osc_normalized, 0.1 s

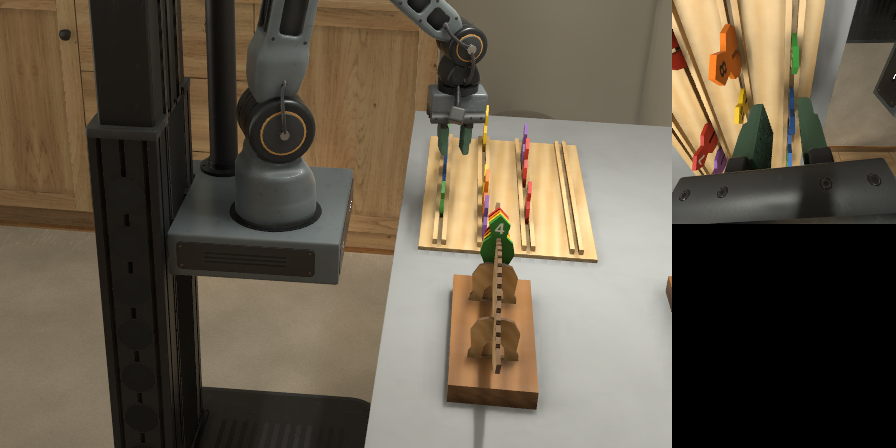R 359 118 133, 0 0 -100, -99 -17 0, 27. Base. Camera 299 -1675 888, -7 89 -46, 100 9 2

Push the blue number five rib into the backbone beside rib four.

[-0.016, 0.084, -0.018, -0.006, 0.000, -0.087, 0.44, 0.000, 0.000, 0.000]
